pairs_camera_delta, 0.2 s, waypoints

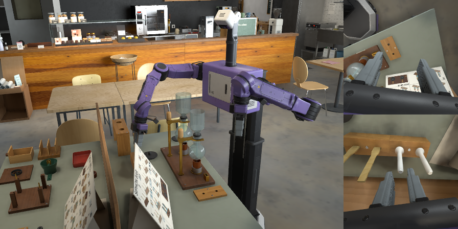R -185 156 1635, -15 95 26, 52 30 -80, 27. L 293 65 1302, 2 93 36, -29 35 -89, 66. Base. Camera 917, -2 -93 -36

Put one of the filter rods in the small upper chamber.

R: position x=+0 y=+28 z=+10 rotation rx=+0.0 ry=-0.4 rz=-0.1 | L: position x=+0 y=+0 z=+1 rotation rx=+0.1 ry=+0.9 rz=+0.2 | base forward=+0 left=+0 turn_left=+0.0
